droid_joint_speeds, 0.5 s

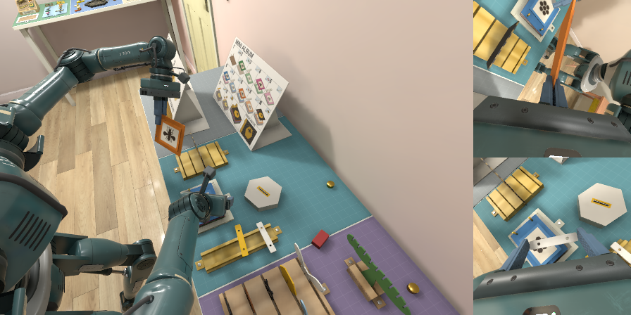R joints 107 32 -124 110 -108 26 34, 491 -25 83, 36 53 -77, 83 -56 1, 94. L joints 94 54 -84 87 -50 101 -24, 427 226 213, -38 -47 -80, -78 -29 55, 2. Torso joints 357. Base. Camera 434 -433 711, 22 62 -75, 91 -40 -7

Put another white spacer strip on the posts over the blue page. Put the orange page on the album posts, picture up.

[-0.24, -0.13, 0.31, -0.28, 1.07, 0.15, -1.58, 0.17, -0.15, 0.06, -0.01, -0.05, 0.44, -0.06, 0.39, 1.00, -0.001, 0.000, 0.000, 0.000]
